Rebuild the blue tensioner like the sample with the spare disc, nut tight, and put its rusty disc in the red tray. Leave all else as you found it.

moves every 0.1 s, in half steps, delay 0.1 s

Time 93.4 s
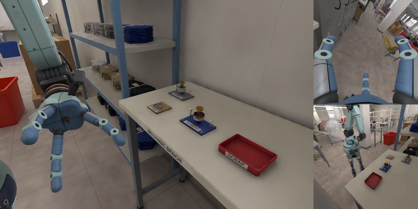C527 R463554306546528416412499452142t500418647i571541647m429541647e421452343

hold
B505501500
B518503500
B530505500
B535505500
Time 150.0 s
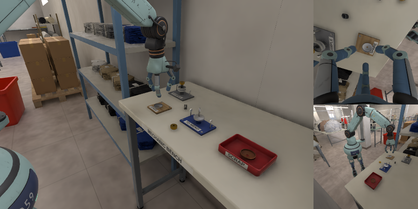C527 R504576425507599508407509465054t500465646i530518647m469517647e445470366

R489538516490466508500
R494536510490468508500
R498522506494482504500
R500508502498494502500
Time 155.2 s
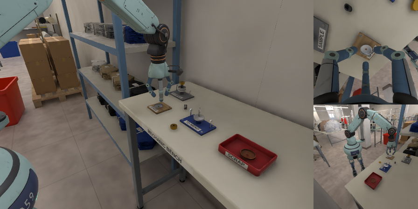C527 R504582426504600503416505445047t500469647i527516647m473515647e448477371

R496512506t500497500
hold
hold
hold
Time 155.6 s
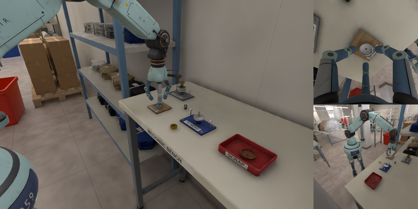C527 R502586428500600500418500443053t500465647i530517647m470517647e449481374

hold
hold
R500522498
R500540496
R500536498
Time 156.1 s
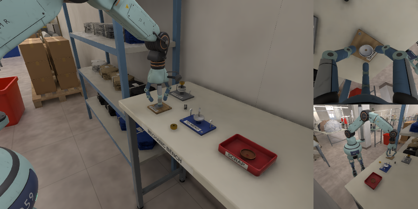C527 R502591427500600500418500443054t500465647i530518647m470517647e450483374

R500518500
hold
hold
R500500500t500505500i495497500m505497500
hold
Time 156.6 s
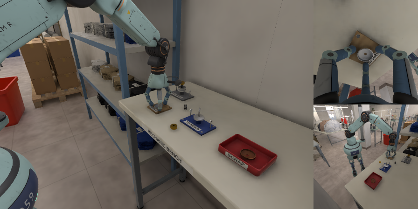C527 R502593427500600500418501443054t500465647i530518647m470517647e451484375

Rt500505500m505497500
Rt500505500i495497500m505497500
Rt500505500i495497500m505497500
Rt500505500i495497500m505497500
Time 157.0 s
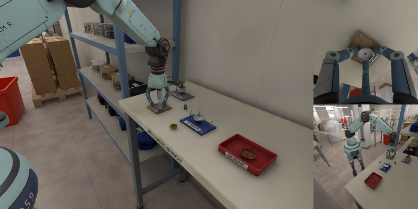C527 R502593427500600500418501443041t500471647i525515647m476514647e451484375

Rt500502499i497498499m503498499
Rt500505498i493496497m507496497
Rt500508497i489494495m511494495
Ri490494495
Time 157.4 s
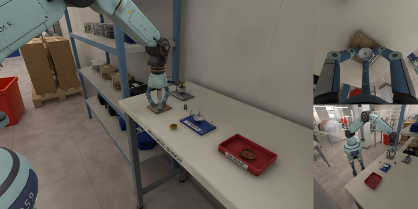C527 R502593427500600500418501443037t500473647i523513647m477513647e451484375

Rt500508497
Ri491495496
hold
hold
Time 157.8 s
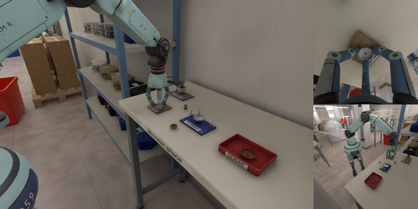C527 R502593427500600500418501443036t500473647i522513646m478513647e451484375

R500496500
R500488500
R500478500
R502466498
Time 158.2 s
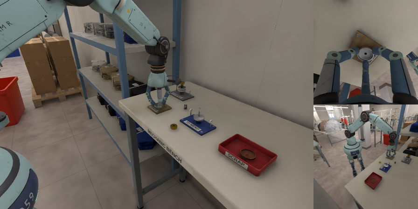C527 R502591427500600500418501443036t500473647i522513646m478513647e450483374

R511446488508506490500
R523428477519512481500
R538428456519516479500
R557442443515516483500
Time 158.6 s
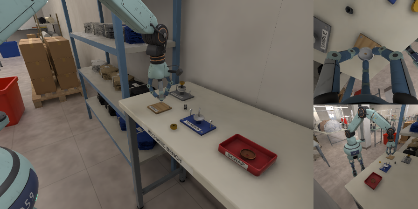C527 R506579424510599509415513449036t500473647i522513646m478513647e447474368

R567460437511516486500
R573470433506514490500
R577482430500514498500
R577492430496514504500
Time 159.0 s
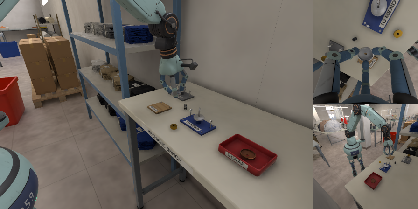C527 R521570409520597514412524460036t500473647i522513646m478513647e447466357

R575504431491516512500
R571514437489516520500
R556526455487516525500
R537532472485514525500
